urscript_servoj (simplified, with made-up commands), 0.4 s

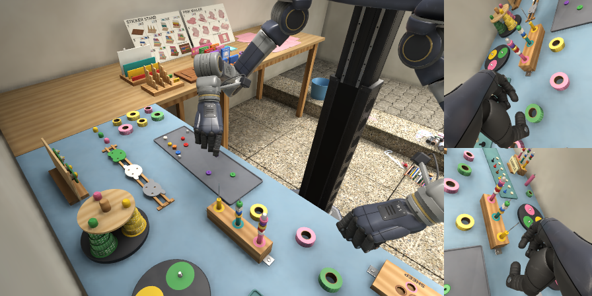R joints 32 43 -50 93 50 -81 -18, 525 -88 976, 3 3 -100, 65 76 4, 14, tips 17 27 107, 17 67 108, 6 43 74, -10 40 66, -21 39 60. L joints 76 50 -69 90 76 -80 -47, 472 320 942, 1 -2 -100, -66 75 -3, 9, tips 17 -30 107, 18 -64 108, 6 -44 74, -10 -40 66, -21 -39 59. Torso joints 630. Base. Camera 907 356 1444, -53 -58 -62, -74 67 0
right: servoj([0.5573, 0.7499, -0.8813, 1.6311, 0.8642, -1.4180, -0.3186])
right: rq_move(219)
right: set_thumb([0.017, 0.027, 0.107])
right: set_index([0.017, 0.067, 0.108])
right: set_middle([0.006, 0.043, 0.074])
right: set_ring([-0.010, 0.040, 0.066])
right: set_little([-0.021, 0.039, 0.060])
left: servoj([1.3220, 0.8699, -1.1978, 1.5661, 1.3285, -1.3898, -0.8228])
left: rq_move(230)
left: set_thumb([0.017, -0.030, 0.107])
left: set_index([0.018, -0.064, 0.108])
left: set_middle([0.006, -0.044, 0.074])
left: set_ring([-0.010, -0.040, 0.066])
left: set_little([-0.021, -0.039, 0.059])
set_torso([0.630])
set_base([0.000, 0.000, 0.0000])

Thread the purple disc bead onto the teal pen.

right: servoj([0.8028, 0.5504, -0.9035, 1.6912, 0.8296, -1.4275, -0.5322])
right: rq_move(218)
right: set_middle([0.006, 0.044, 0.074])
right: set_little([-0.021, 0.040, 0.060])
left: servoj([1.3205, 0.8705, -1.1977, 1.5645, 1.3280, -1.3893, -0.8228])
left: rq_move(231)
